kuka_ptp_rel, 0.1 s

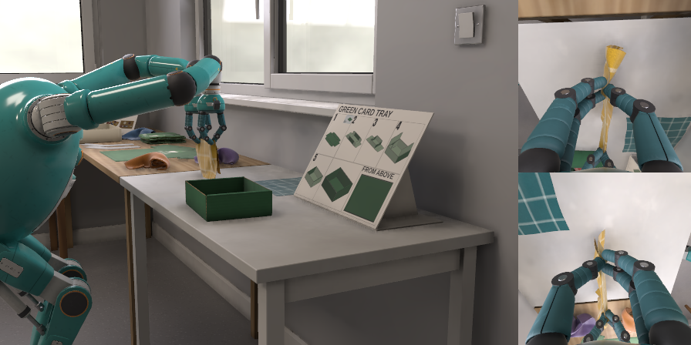R joints 130 52 -71 83 101 -101 -119, 571 -91 143, -1 0 -100, -100 0 1, 0, tips 0 -7 145, 12 4 146, -12 2 147. L joints 145 52 -97 83 -65 84 58, 572 72 131, 0 -1 -100, 100 -1 0, 0, tips 0 6 147, 12 -5 147, -12 -4 148. Torso joints 272. Base. Camera 11 -1948 365, 36 92 -17, 93 -36 -1

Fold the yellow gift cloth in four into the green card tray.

R: PTP_REL {A1 0.03, A2 -0.17, A3 -0.01, A4 -0.33, A5 -0.07, A6 -0.03, A7 -0.16}
R: GRIP(0.3)
L: PTP_REL {A1 0.59, A2 -0.80, A3 -0.38, A4 -0.67, A5 -0.48, A6 1.00, A7 0.13}
